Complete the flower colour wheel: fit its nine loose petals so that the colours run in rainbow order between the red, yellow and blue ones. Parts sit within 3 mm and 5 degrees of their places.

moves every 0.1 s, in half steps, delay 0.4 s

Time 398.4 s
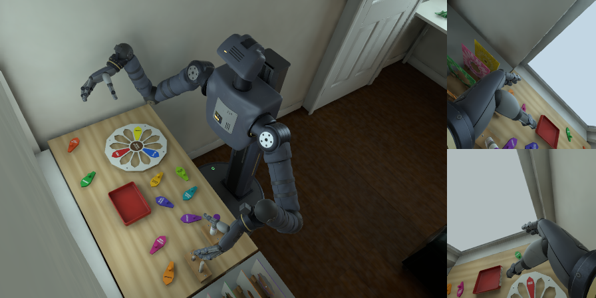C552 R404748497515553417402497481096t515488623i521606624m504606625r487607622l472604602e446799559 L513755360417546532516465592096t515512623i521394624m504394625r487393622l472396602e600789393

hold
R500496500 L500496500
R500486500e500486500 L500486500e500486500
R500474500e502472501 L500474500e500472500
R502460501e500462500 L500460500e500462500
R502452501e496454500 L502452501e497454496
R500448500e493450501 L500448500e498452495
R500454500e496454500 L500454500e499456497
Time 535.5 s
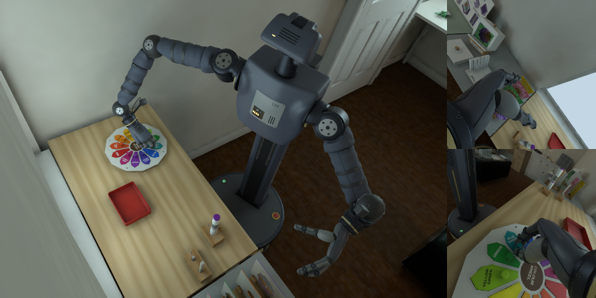C552 R450821500523597510569491428007t515534624i524556626m506556626r490541563l479539557e453717547 L579718337412546511494465593096t515512623i521394624m504394625r487393622l472396602e656752390

Rt500499500i500501500m500501500
Rt500498500i500502500m500503500
Rt500496500i500504500m500504500
Rt500495500i500505500m500505500
Ri500508500m500508500r500500501l500500501
Ri500506500m500506500r500500502l500500502
hold
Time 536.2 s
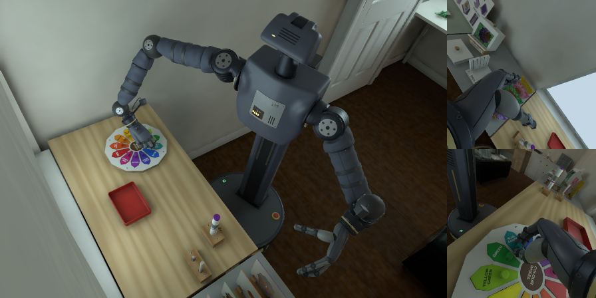C552 R450821500523597510569491428010t515532625i524558626m506557626r490541563l479539557e453717546 L579718337412546511494465593096t515512623i521394624m504394625r487393622l472396602e656752390

Rr500500502
Ri499500500l501500501
R500496500
R500490500
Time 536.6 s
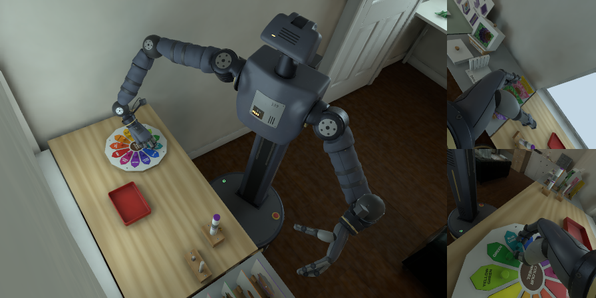C552 R450821500523597510569491428022t515528625i524565626m506565626r490541564l478539558e453717546 L579718337412546511494465593096t515512623i521394624m504394625r487393622l472396602e656752390

R500478500
R503466499t500499500i500501500m500501500
R507456492500502500500
R516450484500506500500t500497500i500503500m500503500
R527448467500510500500t500496500i500504500m500504500
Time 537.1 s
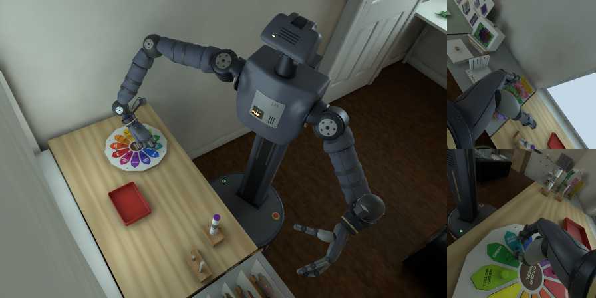C552 R450819500523597510569491428023t515528625i523566626m506565626r490541566l479539559e453716547 L579718337412546511494465593096t515512623i521394624m504394625r487393622l472396602e656752390

R540446453500514500500t500497500i500503500
R549446440500518500500t500493500i500507500m500508500
R557448431500520500500t500498500i500502500m500503500
R560452428500522500500t500491500i500509500m500509500
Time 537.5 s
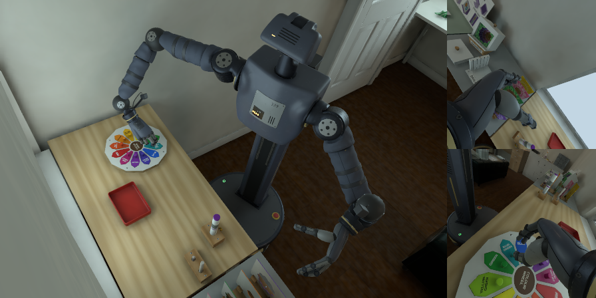C552 R453808496523597509566491425028t515525625i523568626m506568626r490541566l479539559e456710553 L579718337412546511494465593096t515512623i521394624m504394625r487393622l472396602e656752390

R561456427500522500500t500498500i500502500m500501500
R562460425498522499500t501492500i500508500m500507500
R565464424499522497500
R565470424501524498500
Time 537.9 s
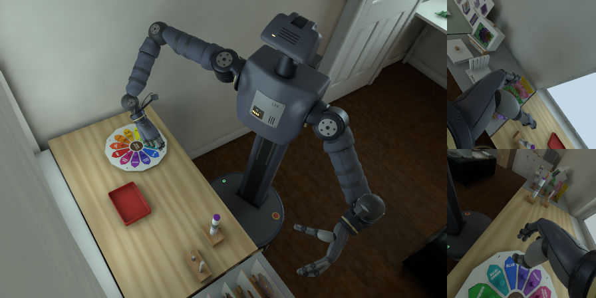C552 R463798484524597507556492418037t515521625i523573626m506574626r490541566l479539559e458708557 L579718337412546511494465593096t515512623i521394624m504394625r487393622l472396602e656752390

R563474423500524500500
R559480430500522500500t500499500
R552486440500518500500e478514458
R538492457498514499500
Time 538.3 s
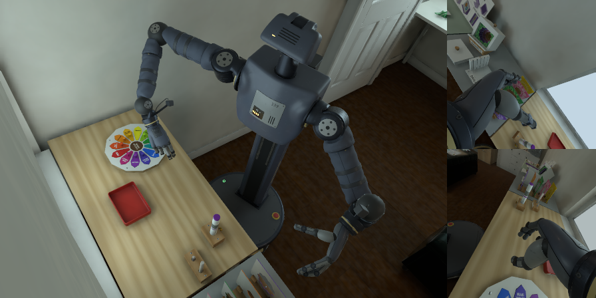C552 R477790467525597503542492410052t515513625i523581626m506581626r490541566l479539559e457708556 L579718337412546511494465593096t515512623i521394624m504394625r487393622l472396602e656752390

R523496471498510499500
R511500488
hold
hold
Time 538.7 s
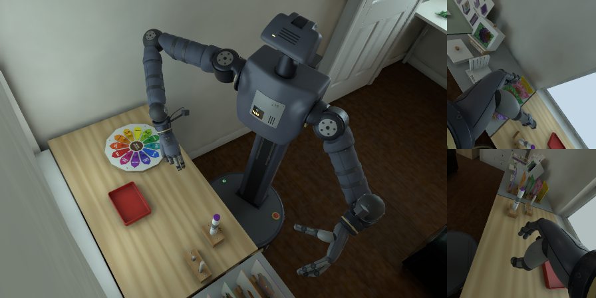C552 R489786453524597499529492405054t515512625i523582626m506581626r490541566l479539559e453711548 L579718337412546511494465593096t515512623i521394624m504394625r487393622l472396602e656752390

hold
hold
hold
hold
